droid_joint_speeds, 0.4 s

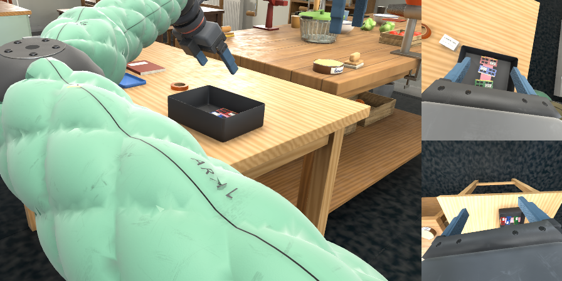R joints -3 120 17 115 122 -88 30, 579 -490 1126, 0 0 -100, 0 100 0, 110. L joints 96 -6 -85 57 116 -63 142, 846 -422 1010, -8 -64 -77, -99 12 0, 90. Torso joints 514. Camera 307 297 1237, 55 -72 -43, -79 -62 3

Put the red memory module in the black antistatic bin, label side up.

[0.00, 0.00, 0.00, 0.00, 0.00, 0.00, 0.00, 0.00, 0.01, 0.01, 0.00, 0.01, 0.00, 0.00, 0.01, 0.18, 0.000]
